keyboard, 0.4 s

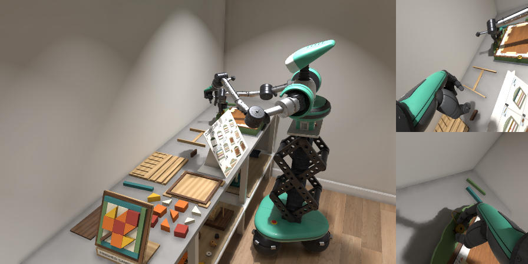R 178 1014 2472, 0 100 0, 16 0 99, 20, tips 12 28 125, 24 63 126, 6 63 125, -9 42 57, -22 40 52. L 93 740 1969, 0 100 0, 52 0 -86, 20, tips 15 -22 124, 15 -71 125, 6 -43 74, -10 -41 66, -21 -39 60. Base. Camera 1089, 0 43 90, 100 0 0

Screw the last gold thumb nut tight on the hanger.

R> f1 q29 z7 thumb 0 -4 0 index 0 3 0 middle 0 3 0 L> x1
